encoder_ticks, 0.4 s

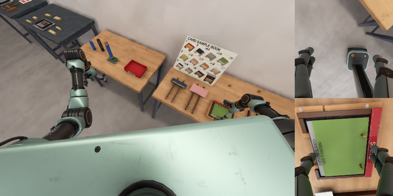R joints -20 59 68 69 -58 17, 287 -647 902, 3 -2 -100, 77 -63 3, 122, tips 0 -72 145, 12 68 146, -12 68 147. L joints 31 10 81 9 -112 88, 566 305 1072, 0 0 -100, 0 -100 0, 126, tips 0 75 145, 12 -74 147, -12 -74 147. Torso joints 919. Base. Camera 115 -9 1660, 44 -5 -90, -12 -99 0
1817,2724,2817,2828,1389,2245,122,0,-72,145,12,68,146,-12,68,147,2406,2160,2965,2151,771,3052,126,0,75,145,12,-74,147,-12,-74,147,919,0,0,2048

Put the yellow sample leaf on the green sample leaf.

1809,2733,2826,2835,1391,2252,123,0,-72,145,12,69,147,-12,69,147,2406,2160,2965,2151,771,3052,126,0,75,145,12,-74,147,-12,-74,147,919,0,0,2048
